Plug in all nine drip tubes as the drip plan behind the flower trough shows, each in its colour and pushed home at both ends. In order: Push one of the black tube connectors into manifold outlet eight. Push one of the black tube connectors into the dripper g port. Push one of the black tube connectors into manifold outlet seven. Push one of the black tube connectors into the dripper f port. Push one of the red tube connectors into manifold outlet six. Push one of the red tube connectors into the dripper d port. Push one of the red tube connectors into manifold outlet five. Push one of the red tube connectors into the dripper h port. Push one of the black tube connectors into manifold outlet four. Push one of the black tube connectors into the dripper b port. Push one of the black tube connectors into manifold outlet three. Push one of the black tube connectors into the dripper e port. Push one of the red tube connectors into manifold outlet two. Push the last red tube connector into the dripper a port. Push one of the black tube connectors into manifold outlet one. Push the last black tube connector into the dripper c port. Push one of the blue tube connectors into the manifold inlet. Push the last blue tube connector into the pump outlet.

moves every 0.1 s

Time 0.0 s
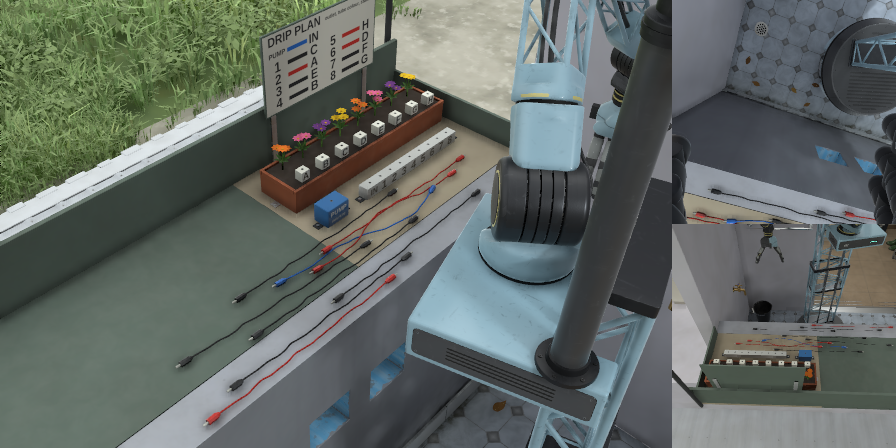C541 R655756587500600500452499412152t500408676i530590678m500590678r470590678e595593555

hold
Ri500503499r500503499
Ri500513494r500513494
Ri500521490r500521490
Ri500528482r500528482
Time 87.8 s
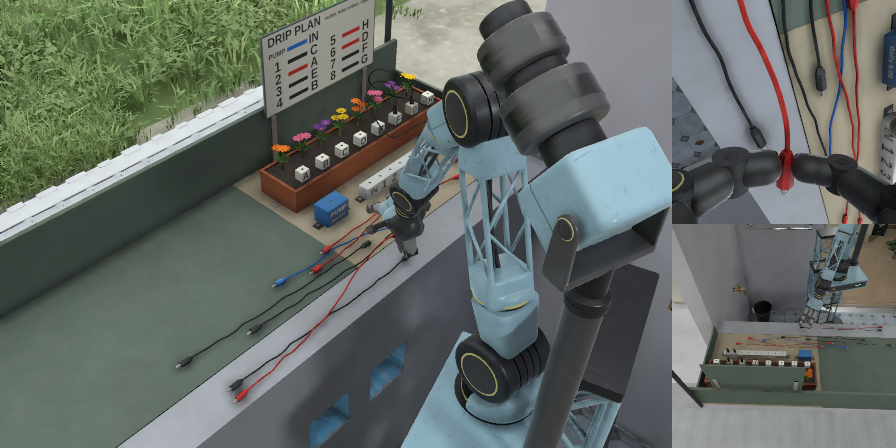C541 R540816600495589546463456582006t500486657i530595676m500516659r470607671e560661502

R507494524507510506500
R510493531508513508500
R512491540509517510500
R513491547509519512500e479510517
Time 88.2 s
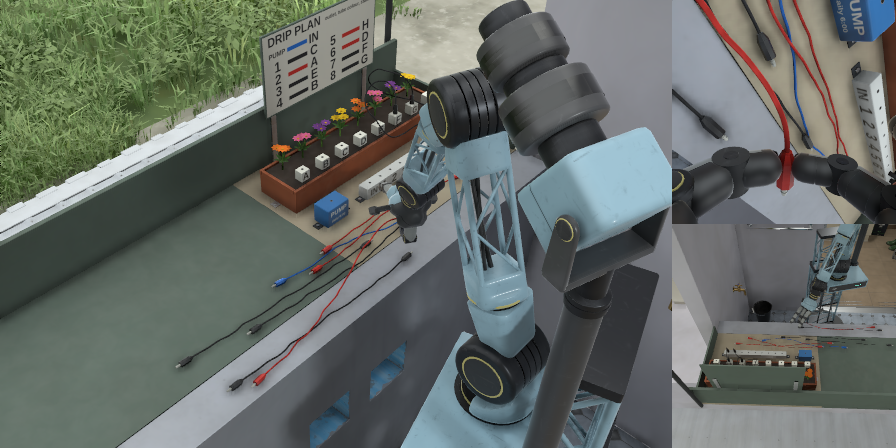C541 R545813614495583556486444581006t500486657i530595676m500516659r470607671e554663505

R514492549508519514500e486510522
R515492550507518516500e495510527
R516493550506517517500e499511530
R515494550506516518500e500512531
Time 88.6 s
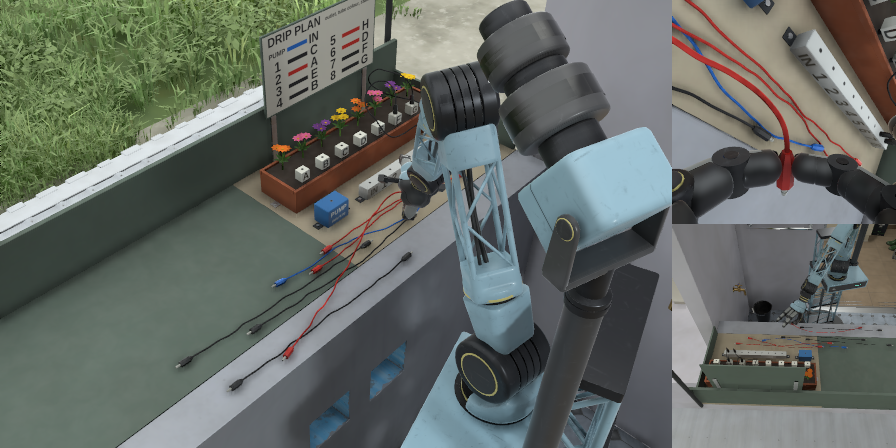C541 R551810635493576565521437575006t500486657i530595676m500516659r470607671e552667516

R513495548505514519500e501513532
R514495546505513519500
R513496544505511519500
R513497544505510519500
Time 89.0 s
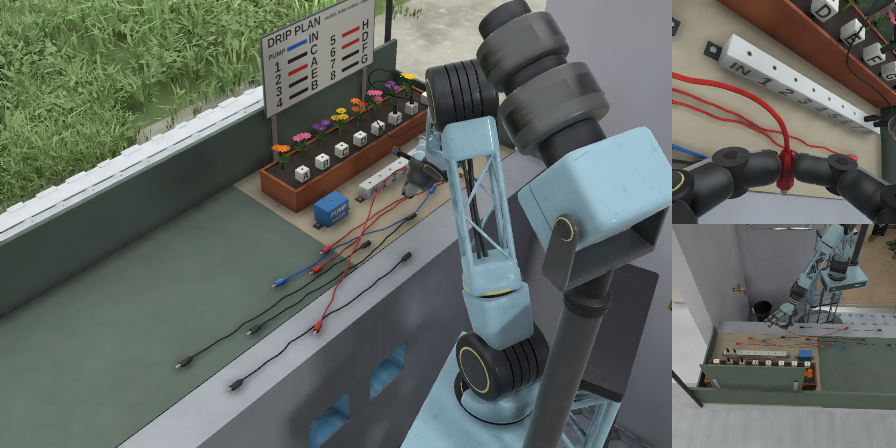C541 R556808654486568572551442564006t500486657i530595676m500516659r470607671e555672529

R514497546506510520500
R515497549507510522500
R515497550508509522500e515522538
R516498551508508522500e514525539
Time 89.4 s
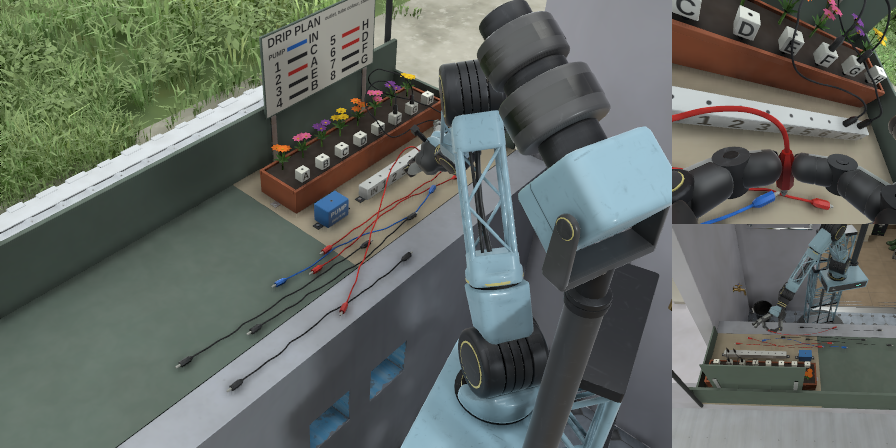C541 R563806675478555580574456551006t500486657i530595676m500516659r470607671e563679543

R515499552509508523500
R515500553510509523500
R516501554511509522500
R514502556512508522500
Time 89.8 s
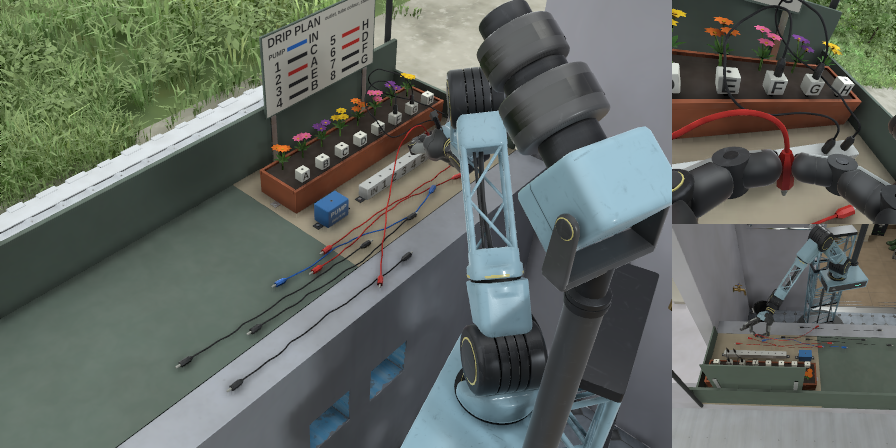C541 R569806698474536589590477536006t500486657i530595676m500516659r470607671e569691560

R515506558513508521500
R514513556513508520500
R509523547512508517500
R506530535510507514500e502553535
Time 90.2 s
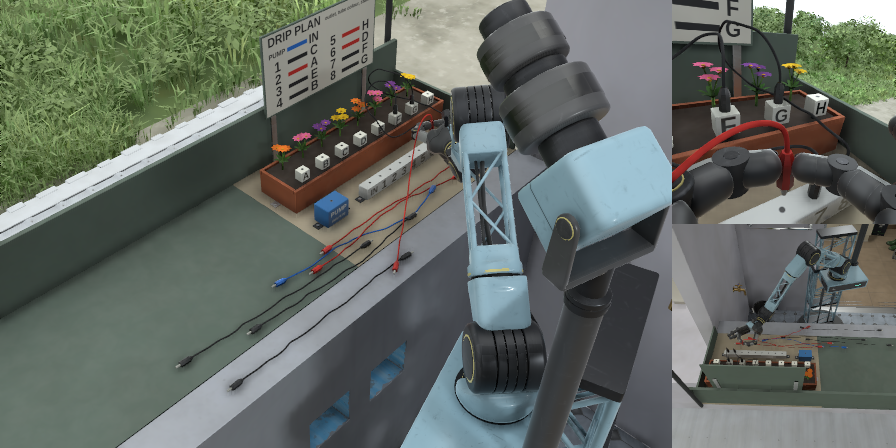C541 R574812720477515596597497524006t500486657i530595676m500516659r470607671e575711577

R501530520
R500523509
R500511503
hold
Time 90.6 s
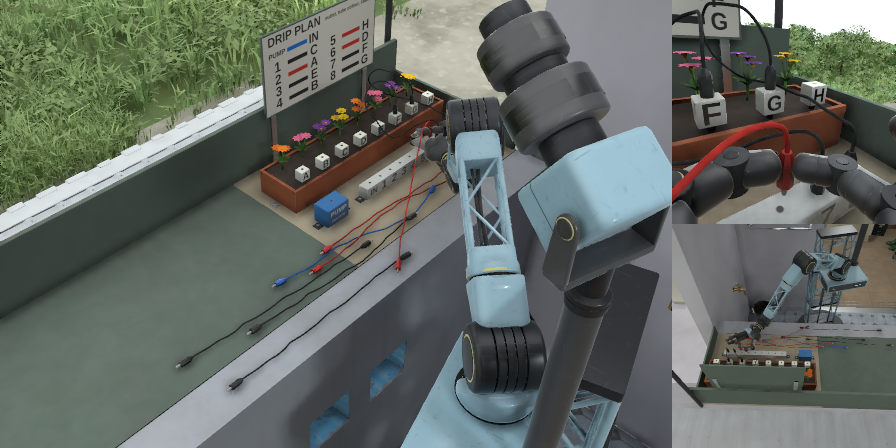C541 R574820724479510597598500522006t500486657i530595676m500516659r470607671e575723584

hold
R500500499
hold
hold
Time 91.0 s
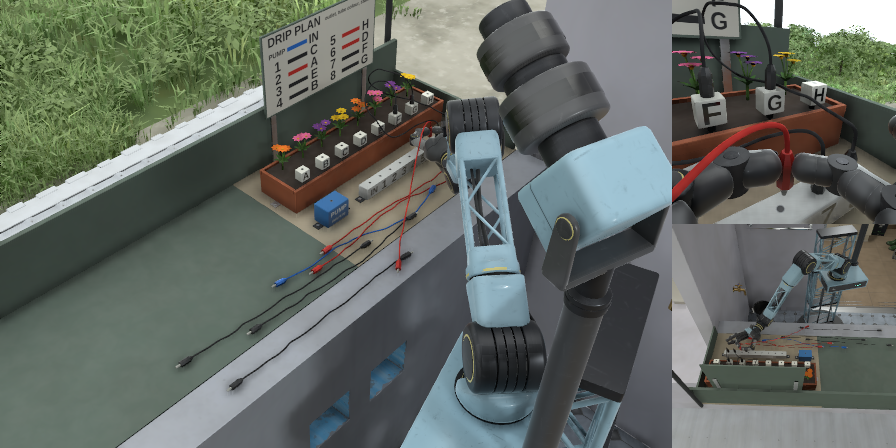C541 R574820724479510597598500521006t500486657i530595676m500516659r470607671e575723584

R499505500500500501500
R498511500
R498512500
R499509500
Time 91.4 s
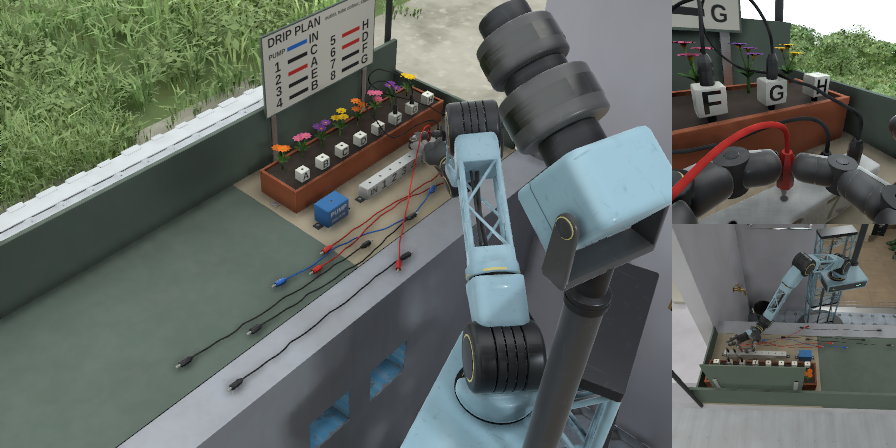C541 R574824724479510597598501521006t500486657i530595676m500516659r470607671e575726585

R500506500
R500505500
R500504500
R500505499
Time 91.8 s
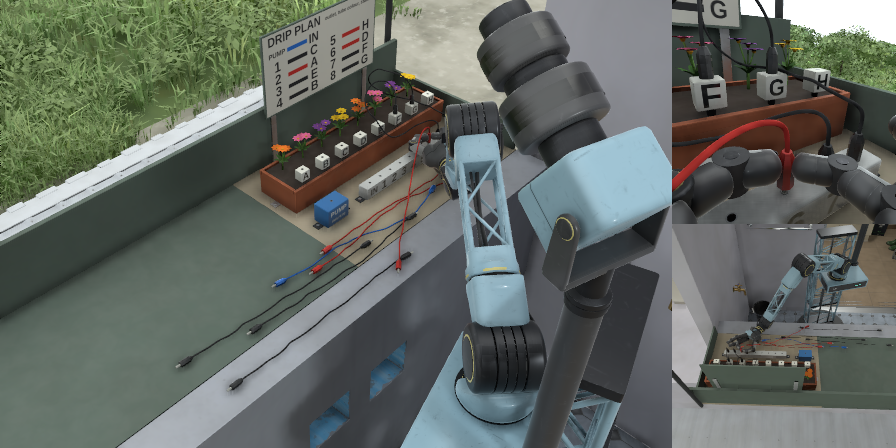C541 R574825724479510597598501521006t500486657i530595676m500516659r470607671e575728586

hold
hold
hold
hold
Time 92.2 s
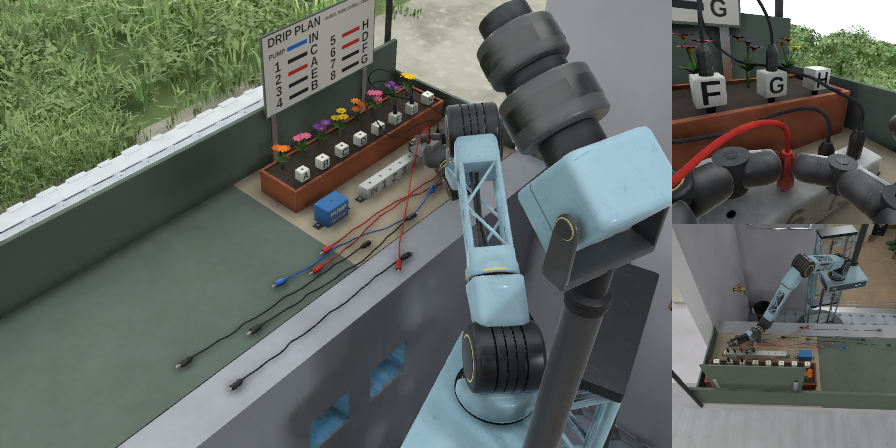C541 R574826724479510597598501521006t500486657i530595676m500516659r470607671e575728586

R499502500
R499504500
R499507500
R500509500
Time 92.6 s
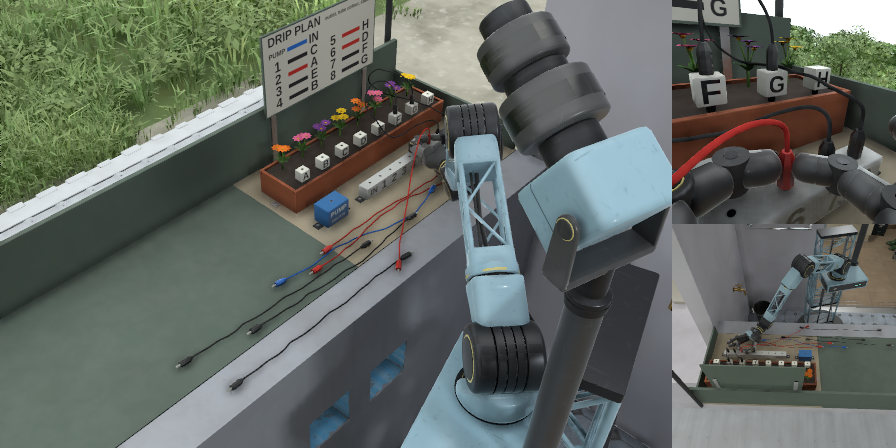C541 R574826724479510597598501521006t500486657i530595676m500516659r470607671e575728586

R500511500
R499512500
R499513500
hold
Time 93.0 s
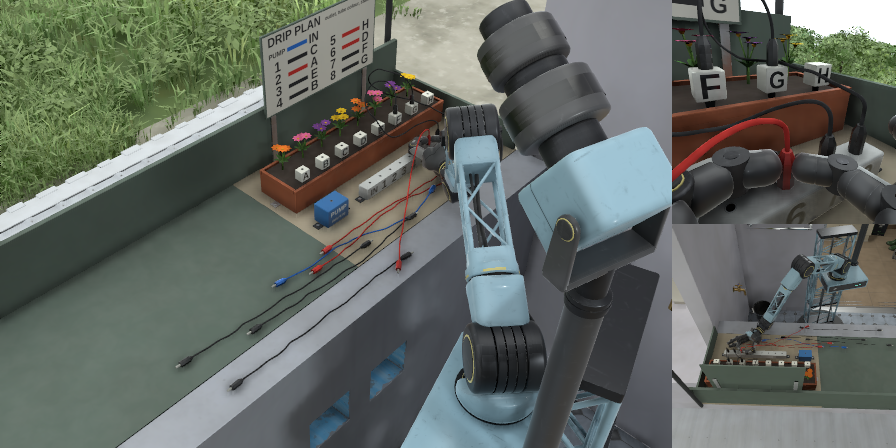C541 R574828724479509597598501521006t500486657i530595676m500516659r470607671e575730587

hold
hold
R500504500
R501499500
R501498500
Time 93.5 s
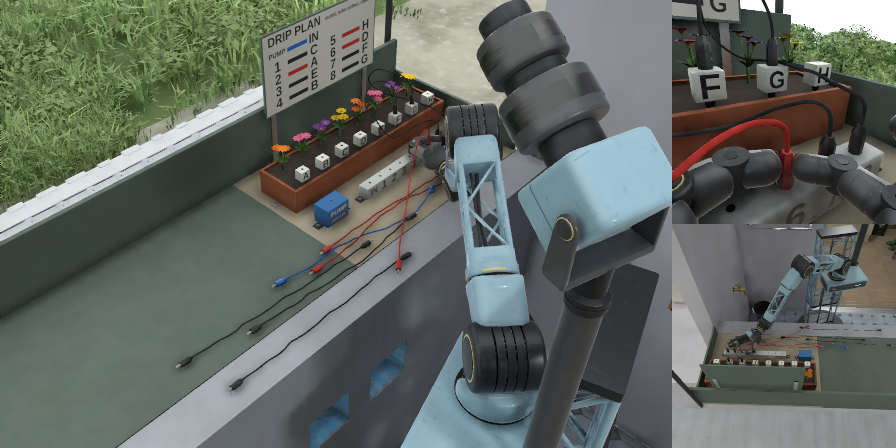C541 R574828724479511597598501521006t500486657i530595676m500516659r470607671e575729587

hold
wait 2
R500500500
R500502500t500512493m500480489
Rt500504498m500492497
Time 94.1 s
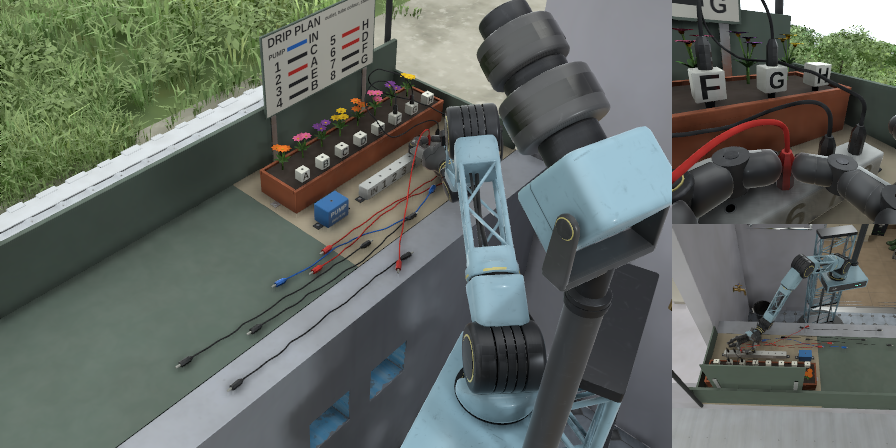C541 R574828724479510597598501521007t500485657i530595676m500516659r470607671e575729587

R500501500t500499500m500499500
Rm500500499
R500500500t500499499m500500499
R500499500m500501499
R500498498t500498500m500502500
R502498489t500492500i500510495m500506500r500506496
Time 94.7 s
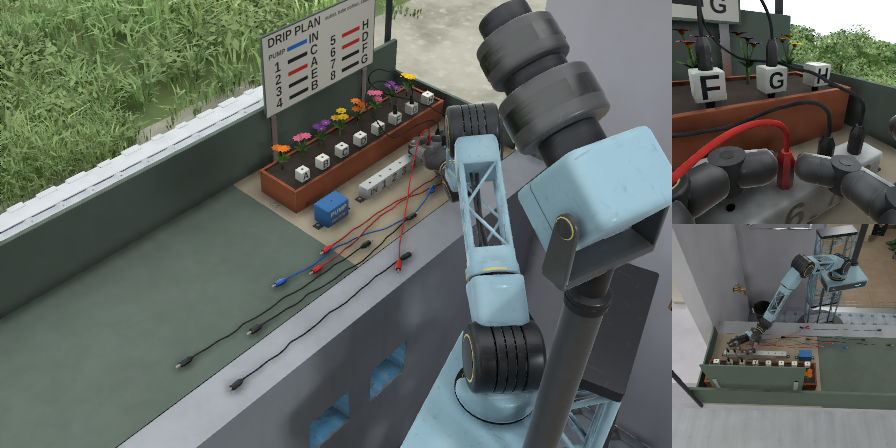C541 R574827723479510597598501521012t500483657i530595676m500518659r470607671e575729586

R505497477500501500500t500491501i500519490m500506501r500507495
R510495463497502500500t500494501i500520488m500504501r500514489e498474486
R513491455494502500500i500516489m500500501r500511492e496463479
R514482455490503499500r500509493e492454472
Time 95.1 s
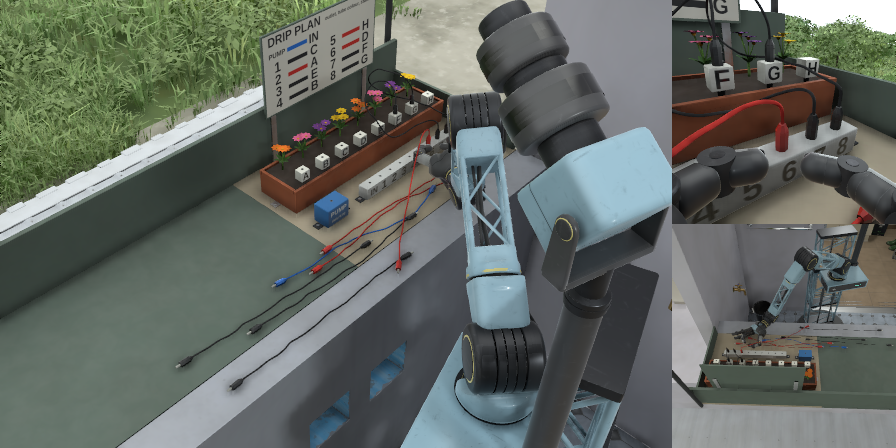C541 R578825707482516597598502518023t500476658i530613667m500523660r470618663e575719581

R514473461487504499500i500507494r500507493e493447465
R510467466486504499500r500505495e497445459
R507463471486504499500e499447456
R501461475486504499500
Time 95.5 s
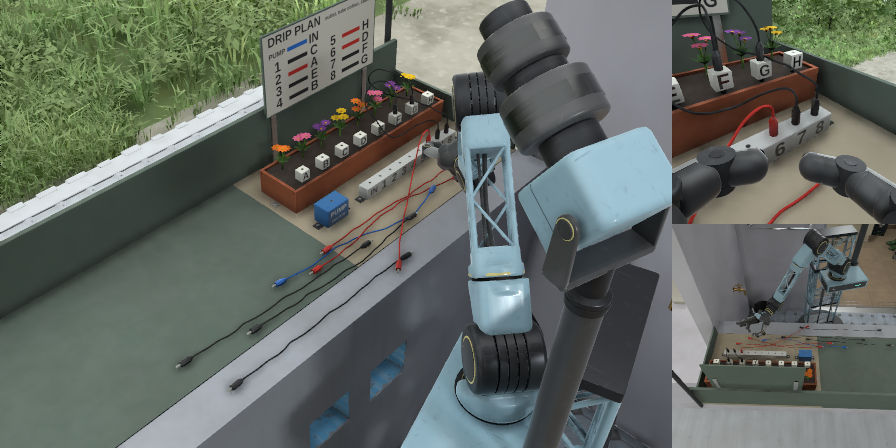C541 R582811694487533593599504512023t500476658i530614666m500522660r470624657e573697565

R494464470485504498500
R487473456483505498500
R480483444480505498500
R475493438479505498500
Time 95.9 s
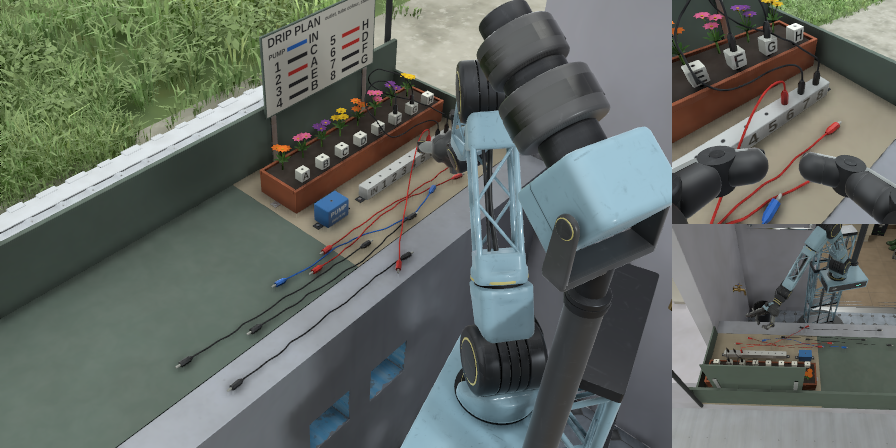C541 R576802674494555583600504504023t500476658i530614666m500522660r470624657e570678544

R474499438479504498500
R473504438478504498500
R473506438477504498500
R472507438477503499500
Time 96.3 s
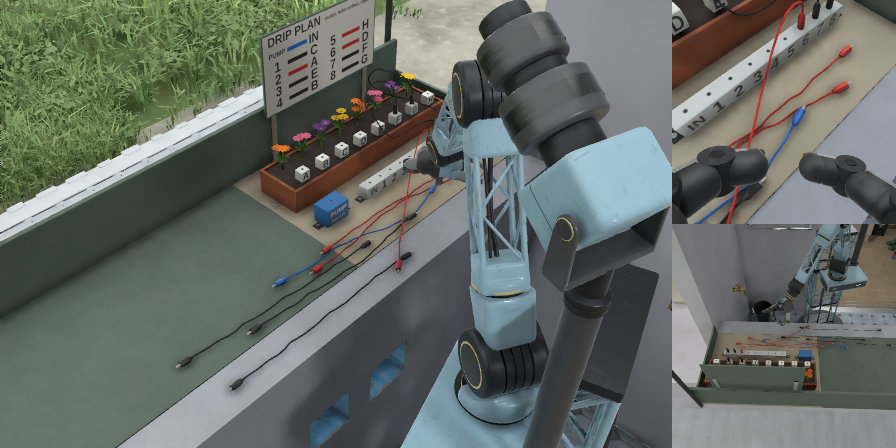C541 R565804648500577564600502497023t500476658i530614666m500522660r470624657e566668525

R472509439477503499500e505488473
R473511440476503499500e506492480
R473513440476502500500
R472514440476502501500
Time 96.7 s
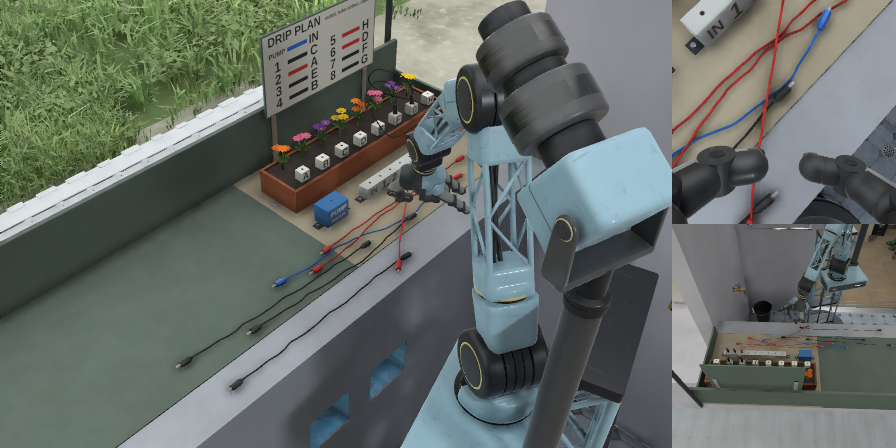C541 R554809622502593537600501493023t500476658i530614666m500522660r470624657e567664516

R474516441475502501500
R474522443475503502500
R477529450476503502500
R484537464478502502500
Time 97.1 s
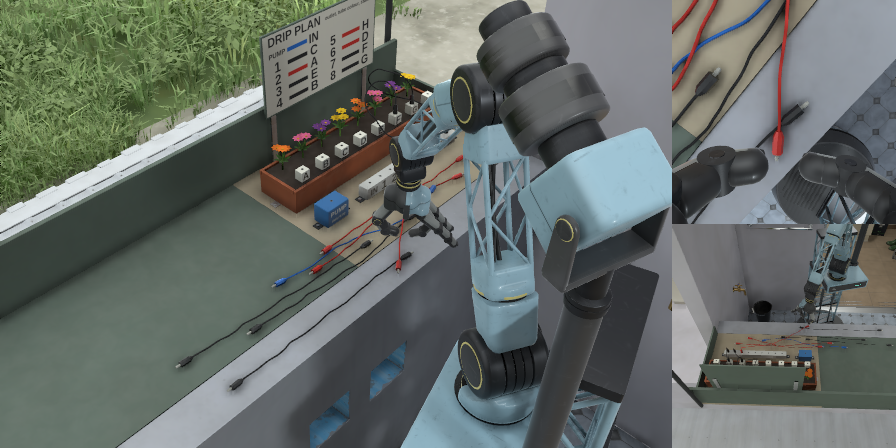C541 R544819599501600506599500488023t500476658i530614666m500522660r470624657e566665518

R490539480481502502500
R496535493487502502500e498519540
R499524498493501501500e501514528
R500511499
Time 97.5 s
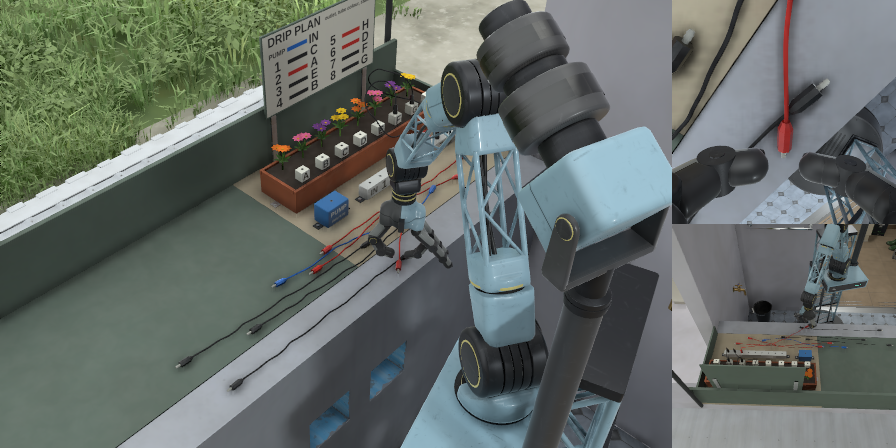C541 R542832596499599490599500486023t500476658i530614666m500522660r470624657e564672533

hold
hold
R500500500
R501504501
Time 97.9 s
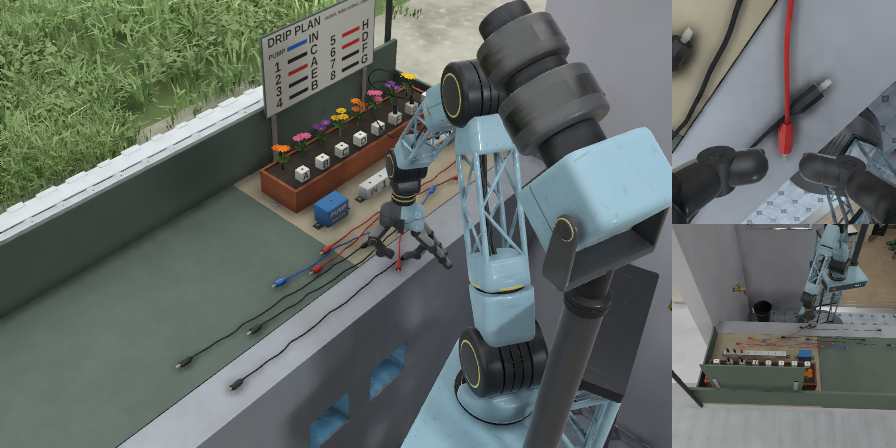C541 R542832596499599490599500486023t500476658i530614666m500522660r470624657e564673533

R502512505
R502517507500499500500
R501517505
R500513501
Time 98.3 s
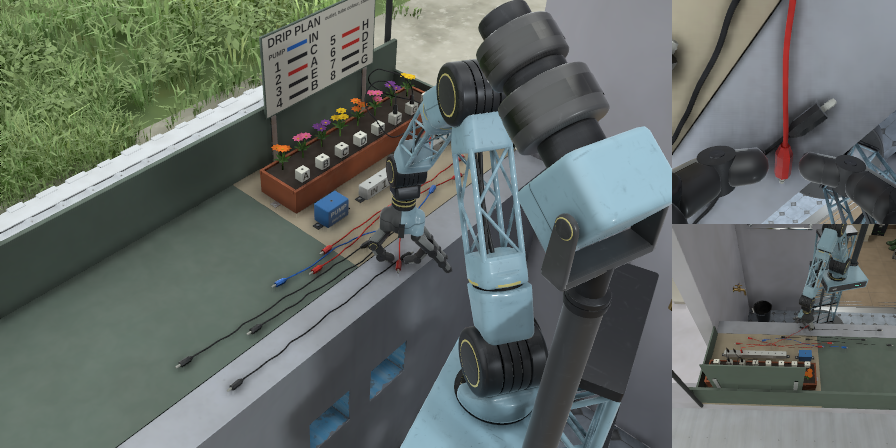C541 R543838598499599489599500487023t500476658i530614666m500522660r470624657e563676539

R500509499
R500507500
R500506500
R500504500
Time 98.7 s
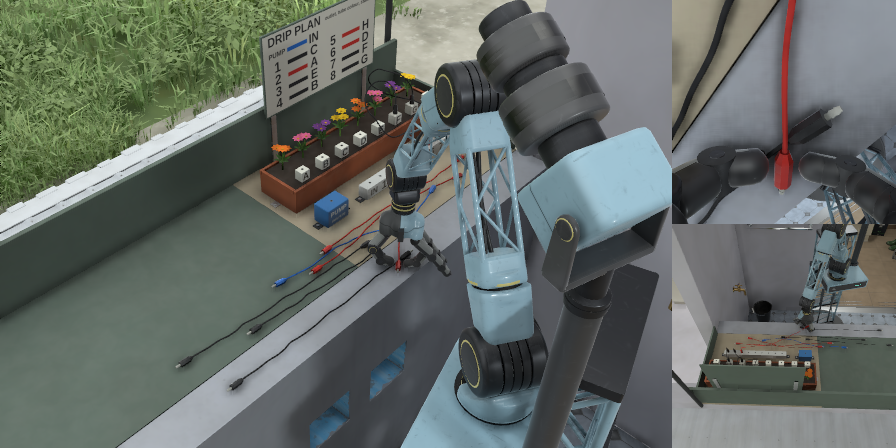C541 R542841598498599490599500487022t500476657i530614666m500522660r470624657e562677541

R501504500
Ri500510491m500499500
Rt500499501m500495500
hold
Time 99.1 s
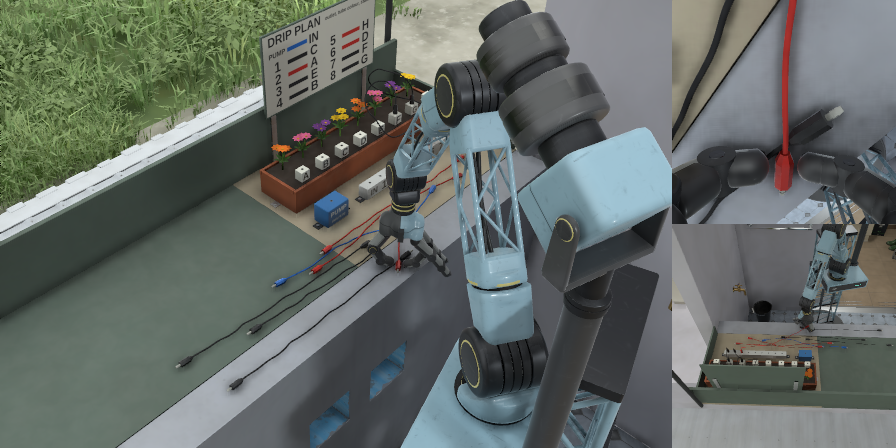C541 R542841598498599490599500487020t500476657i530618663m500519660r470624657e562678541

Rt500499501m500495500
Rm500495500
Rm500495500
Rm500495500
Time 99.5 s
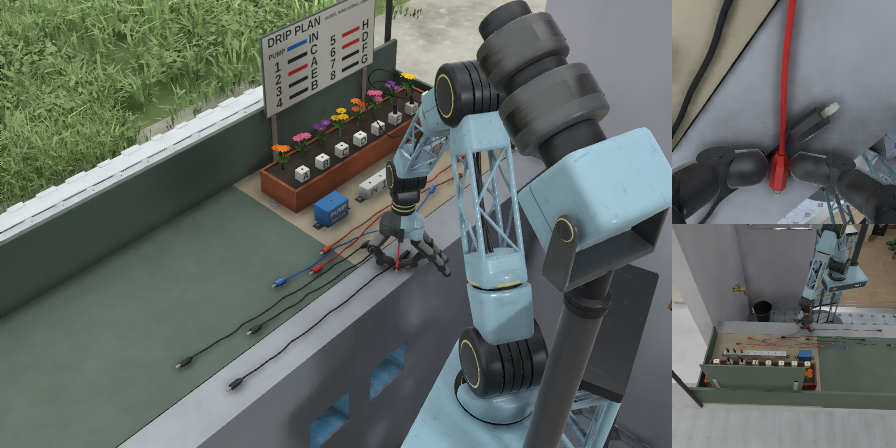C541 R542841598498599490599500487014t500476656i530619662m500514660r470624657e562678541

Rm500495500
Rm500495500
Rt500501501m500498499
Rt500509498i500503497m500488493r500497503
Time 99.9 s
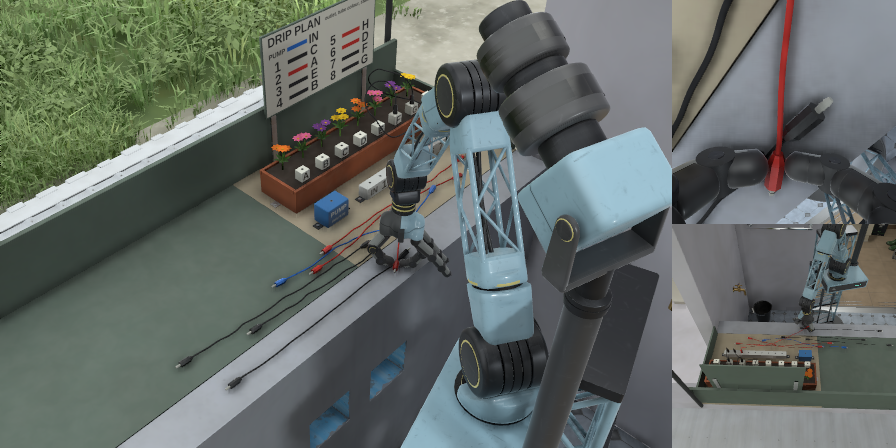C541 R542841598498599490599500487011t500476656i530619662m500511660r470624657e562678541

Rt500515494i500499500m500479485r500494505
Rt500518492i500496503m500475482r500493506
Rt500517492i500495504r500492506
Ri500496503m500475483r500492506
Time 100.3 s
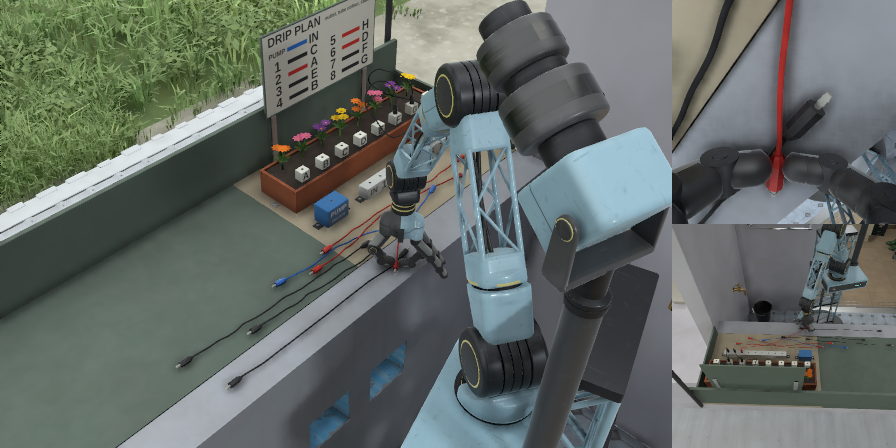C541 R542841598498599490599500487007t500479656i530611668m500509658r470617663e562678541

Rt500517492r500492506
R501502499i500498501r500492505
Rr500492505
Ri500498501r500492505
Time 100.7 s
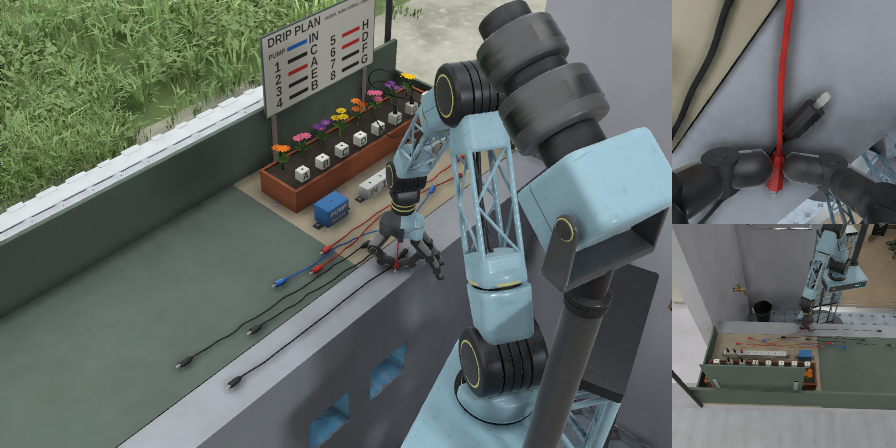C541 R542841598498599490599500487006t500479656i530608670m500509659r470607670e562678541

R501501499t500517492i500496502r500492505
R501496500i500495503r500492504
R502489502i500495503m500474482r500492504
R502476506i500495503m500473482r500493503
